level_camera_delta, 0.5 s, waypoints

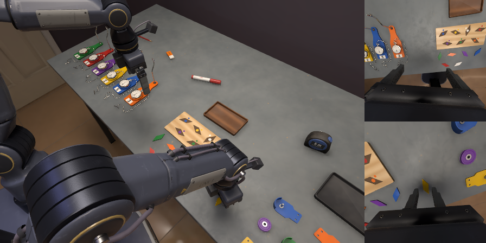R 56 662 224, 0 100 -1, 40 -1 -92, 34. L -186 481 544, 0 100 0, 53 0 -85, 110. Camera 700, -7 79 60, 100 9 0

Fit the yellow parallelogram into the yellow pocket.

R500508499500501500501 L497500502500500500500
